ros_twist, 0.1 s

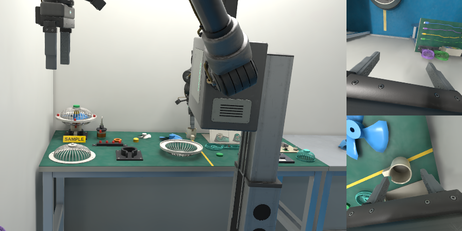R 28 -768 873, -8 1 -100, -7 -100 0, 74. L 497 392 1293, 0 0 -100, 0 100 0, 110. Base. Camera 300 1204 1368, -8 -97 -22, -100 6 7

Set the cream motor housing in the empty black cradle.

right_twist: {linear: {x: 0.000, y: 0.000, z: 0.000}, angular: {x: 0.00, y: 0.00, z: 0.00}}
right_gripper: {position: 0.074}
left_twist: {linear: {x: 0.000, y: 0.000, z: 0.000}, angular: {x: 0.00, y: 0.00, z: 0.00}}
left_gripper: {position: 0.110}
cmd_vel: {linear: {x: 0.000, y: 0.000}, angular: {z: 0.00}}
